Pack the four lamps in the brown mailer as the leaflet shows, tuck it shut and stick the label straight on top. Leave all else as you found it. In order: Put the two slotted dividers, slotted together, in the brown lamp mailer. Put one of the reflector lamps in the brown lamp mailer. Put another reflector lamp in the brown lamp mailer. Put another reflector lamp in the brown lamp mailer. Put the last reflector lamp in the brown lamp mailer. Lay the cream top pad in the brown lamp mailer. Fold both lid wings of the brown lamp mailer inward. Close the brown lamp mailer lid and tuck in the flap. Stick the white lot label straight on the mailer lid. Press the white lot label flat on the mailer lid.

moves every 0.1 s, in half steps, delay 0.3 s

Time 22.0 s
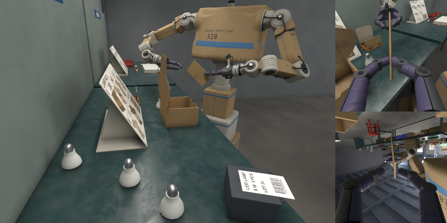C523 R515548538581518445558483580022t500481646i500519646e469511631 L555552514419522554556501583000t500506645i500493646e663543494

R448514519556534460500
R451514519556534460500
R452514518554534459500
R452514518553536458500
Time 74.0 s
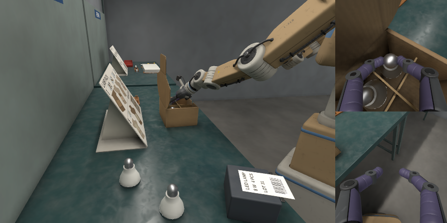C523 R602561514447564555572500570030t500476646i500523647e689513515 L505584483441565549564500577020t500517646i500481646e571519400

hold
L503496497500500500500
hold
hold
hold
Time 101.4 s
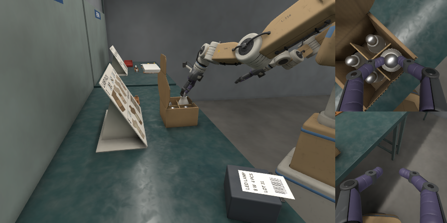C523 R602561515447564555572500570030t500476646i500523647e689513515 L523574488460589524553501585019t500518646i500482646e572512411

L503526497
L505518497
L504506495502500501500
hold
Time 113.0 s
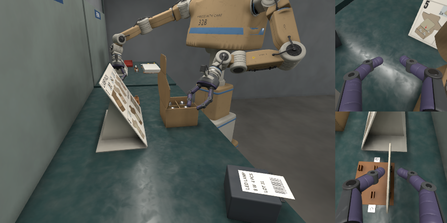C523 R424570538515571431402501479022t500480646i500519646e460491608 L529566428449566445427500569030t500524646i500477646e626520455

Rt500505500i500495500
hold
Rt500505500i500495500
Rt500505500i500495500
Rt500505500i500495500
Rt500505500i500495500
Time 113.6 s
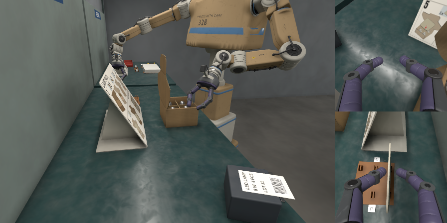C523 R424570538515571431402501480015t500484646i500516647e460491608 L529566428449566445427500569030t500524646i500477646e626520455

Rt500505500i500495500
Rt500505500i500495500
Rt500501500i500499500
Rt500511494i500482490
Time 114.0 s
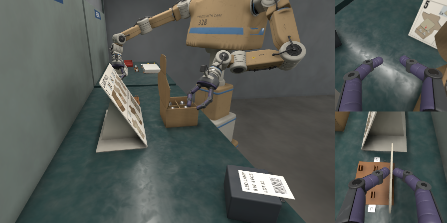C523 R424570538515571431402501480004t500490646i500510647e460491608 L529566428449566445427500569030t500524646i500477646e626520455

Rt500522486i500466477
Rt500529480i500458467
hold
hold
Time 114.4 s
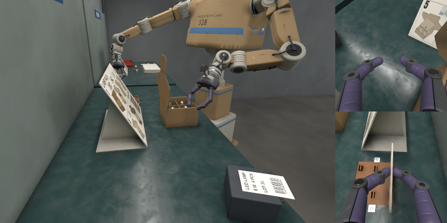C523 R424570538515571431402501480000t500493646i500508647e460491608 L529566428449566445427500569030t500524646i500477646e626520455

R504474501i500459469
R504452501
R505438504
R506438502500498500500
R504440501e493466518
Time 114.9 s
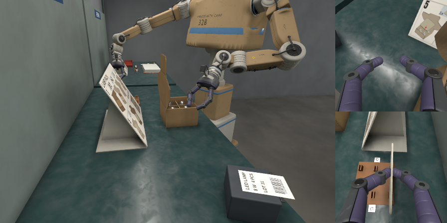C523 R424568538515570431402500480000t500494645i500507646e460490609 L528566428449566445427500569030t500524646i500477646e626520455

R504448498
R503468500500500500500
R504486501
hold
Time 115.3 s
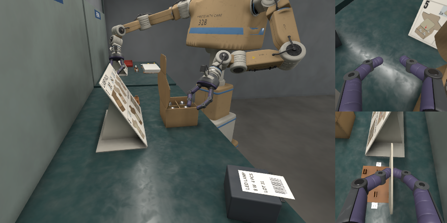C523 R425556538515571431402500479000t500495645i500507646e459484616 L529566428449566445427500569030t500524646i500477646e626520455

hold
R503496500
R503486500e500502487 L502486501e500520538
R503468500e504496483 L502470501e495530579
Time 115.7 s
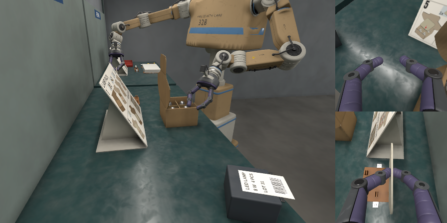C523 R425552538515571431402500479000t500495645i500507646e458482617 L528566428449566445427500569030t500524646i500477646e626520455

R506454502e505484481 L504456501e488522596
R506448502e504476480 L504450501e477508595
R506450499e504474480 L504452501e468498593
R506458499e503472477 L504460498e462490590
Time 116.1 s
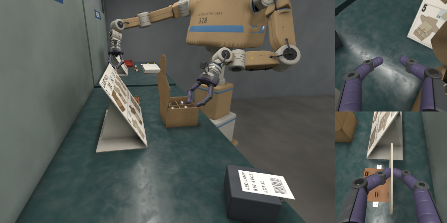C523 R424548538515571431402500479000t500495645i500507646e459482616 L528561428449567446427500569030t500524646i500477646e626523463

R506474499e503482477 L504476498e458490590
Re502494481 Le465498565
hold
hold
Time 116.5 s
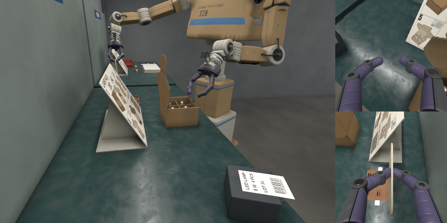C523 R424539538515571431402500479000t500495645i500507646e460476614 L528552428448567446427500569030t500524646i500477646e621523483

hold
hold
B500502498
B498509491
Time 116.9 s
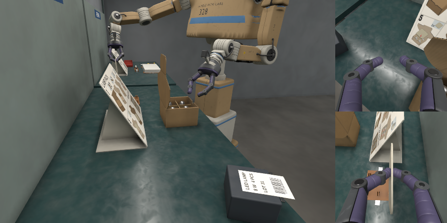C523 R425539538515571431402500479000t500495645i500507646e460476612 L528552428449566446427500569030t500524646i500477646e617523491

B496519480
L510498498 B493530469
B492539460
B491547453
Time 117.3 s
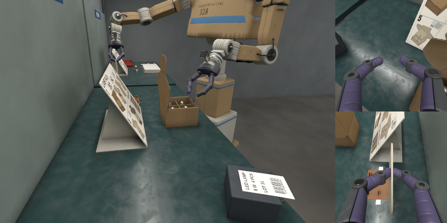C523 R426539540514571431402500481000t500495645i500507646e462476613 L527552428448566446428500570030t500524646i500477646e618523490

B489554445
B488558440
B489562437
B488565434
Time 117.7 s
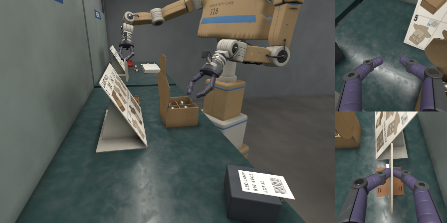C523 R440539548505571429400500493000t500495645i500507646e482476616 L527552424441566453438500578030t500524646i500477646e624523476

B488563435
B489559440
B490555444
B490550449
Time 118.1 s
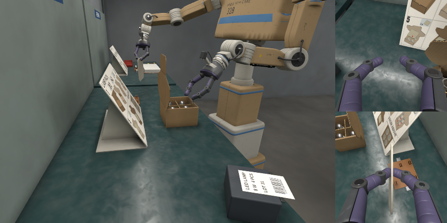C523 R461539557491571430401500512000t500495645i500507646e515476616 L523552419434566465454500589030t500524646i500477646e628523452

B491540459
B493532468
B495522477
B498512488
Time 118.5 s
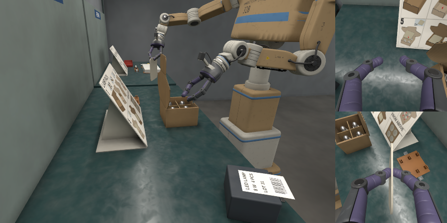C523 R480539561480571432404500528000t500495645i500507646e544476611 L520552415429566476468500595030t500524646i500477646e628523431

hold
hold
hold
hold
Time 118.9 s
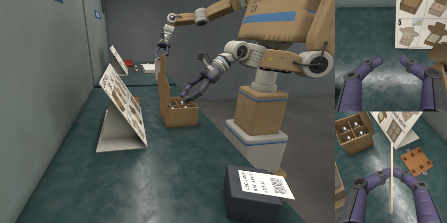C523 R487539562476571433406500533000t500495645i500507646e556476607 L518552414428566480474500597030t500524646i500477646e627523422

hold
hold
hold
hold
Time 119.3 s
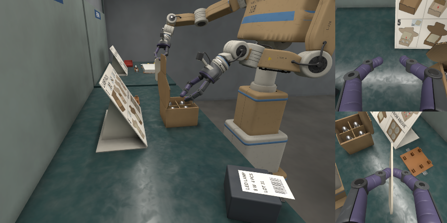C523 R487539563477571433406500533000t500495645i500507646e556476607 L518552414428566480474500597030t500524646i500477646e627523421

R522500476499496507500
R542504452499490514500t500527483i500459468
R561508431498484524500
R569508419496482530500
R569512412495482535500
